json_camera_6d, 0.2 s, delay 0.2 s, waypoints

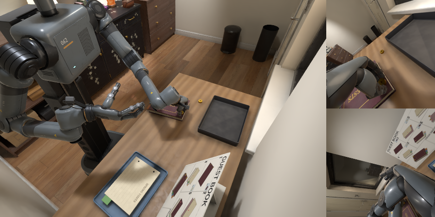R -124 -46 663, 64 -70 32, 76 64 -13, 96, tips 17 -13 122, 29 106 123, 6 107 125, -18 107 121. L 104 18 1017, 3 71 70, -50 62 -61, 19, tips 16 -28 124, 25 -64 125, 6 -63 124, -14 -43 56. Camera 812, -5 -68 -73
{"right": {"position": [-0.124, -0.046, 0.663], "rotation": [0.113, -0.322, -0.940, 0.760, 0.637, -0.127], "gripper": 0.096, "thumb": [0.017, -0.013, 0.122], "index": [0.029, 0.106, 0.123], "middle": [0.006, 0.107, 0.125], "ring": [-0.018, 0.107, 0.121]}, "left": {"position": [0.104, 0.018, 1.017], "rotation": [0.867, 0.329, -0.374, -0.497, 0.619, -0.608], "gripper": 0.019, "thumb": [0.016, -0.028, 0.124], "index": [0.025, -0.064, 0.125], "middle": [0.006, -0.063, 0.124], "ring": [-0.014, -0.043, 0.056]}}

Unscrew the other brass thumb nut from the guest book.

{"right": {"position": [-0.124, -0.047, 0.663], "rotation": [0.113, -0.323, -0.940, 0.760, 0.637, -0.128], "gripper": 0.096, "thumb": [0.017, -0.013, 0.122], "index": [0.029, 0.106, 0.124], "middle": [0.006, 0.107, 0.125], "ring": [-0.018, 0.107, 0.121]}, "left": {"position": [0.103, 0.017, 1.016], "rotation": [0.470, 0.618, -0.630, -0.883, 0.344, -0.320], "gripper": 0.033, "thumb": [0.016, -0.022, 0.124], "index": [0.026, -0.072, 0.125], "middle": [0.006, -0.073, 0.125], "ring": [-0.014, -0.042, 0.060]}}
